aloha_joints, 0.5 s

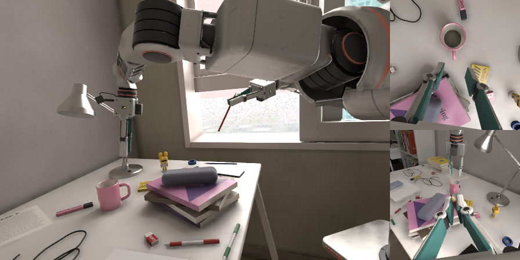R joints 72 -6 -63 83 -109 50 -53, 495 328 326, -6 96 -27, 95 13 27, 7. L joints -10 104 9 80 124 -96 102, 471 758 202, 3 17 -98, 98 -19 0, 44. Torso joints 222. Camera -301 705 379, 95 -25 -18, -27 -96 -9
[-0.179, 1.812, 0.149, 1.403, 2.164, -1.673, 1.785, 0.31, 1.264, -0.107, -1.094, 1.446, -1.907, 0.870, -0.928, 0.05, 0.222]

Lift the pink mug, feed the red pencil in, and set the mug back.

[-0.464, 1.861, 0.190, 1.321, 2.157, -1.441, 1.877, 0.30, 1.263, -0.107, -1.094, 1.445, -1.907, 0.870, -0.930, 0.00, 0.222]
